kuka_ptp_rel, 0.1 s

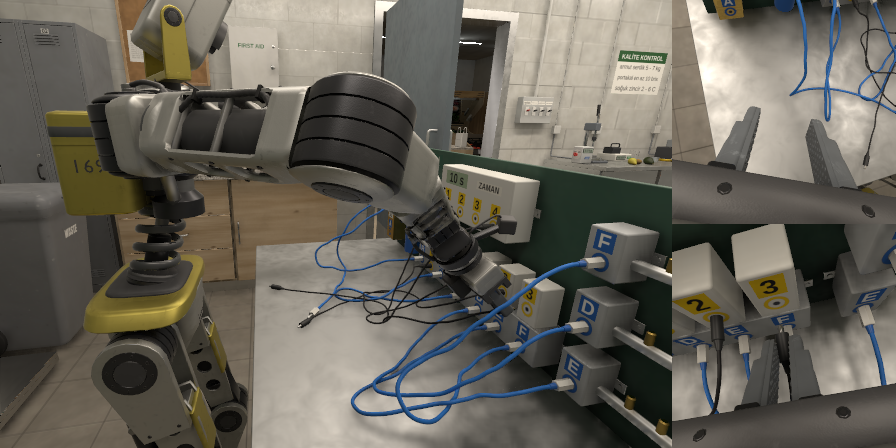R joints 94 47 -119 98 -139 45 81, 585 -239 146, 67 0 -74, -1 -100 0, 11. L joints 56 120 -62 127 -66 45 -20, 338 407 288, 53 -24 -81, -42 -91 0, 44. Torso joints 473. Base. Camera 197 -696 445, 20 94 -29, 98 -21 1

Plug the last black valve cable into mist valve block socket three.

R: PTP_REL {A1 -0.09, A2 -0.40, A3 0.11, A4 -0.64, A5 0.34, A6 -0.17, A7 -0.28}
R: GRIP(0.0)
